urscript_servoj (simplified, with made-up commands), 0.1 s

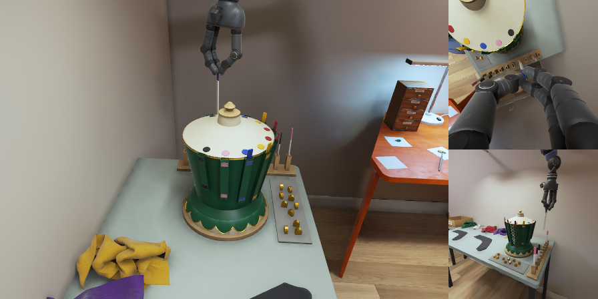R joints 118 21 -116 78 -73 30 137, 913 -90 368, 3 12 -99, 98 17 5, 0, tips 0 -6 176, 15 8 178, -15 6 177. Torso joints 718. Base. Camera 371 604 619, 51 -69 -52, -79 -61 3
servoj([2.0558, 0.3604, -2.0206, 1.3631, -1.2762, 0.5269, 2.3996])
rq_move(255)
set_thumb([0.000, -0.006, 0.176])
set_index([0.015, 0.008, 0.178])
set_middle([-0.015, 0.006, 0.177])
set_torso([0.718])
set_base([0.000, 0.000, 0.0000])

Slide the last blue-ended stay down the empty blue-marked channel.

servoj([2.1424, 0.4180, -2.0326, 1.4275, -1.2572, 0.6446, 2.0745])
set_thumb([0.000, 0.001, 0.173])
set_index([0.015, 0.000, 0.175])
set_middle([-0.015, 0.001, 0.175])
set_torso([0.717])
set_base([0.000, 0.000, 0.0002])
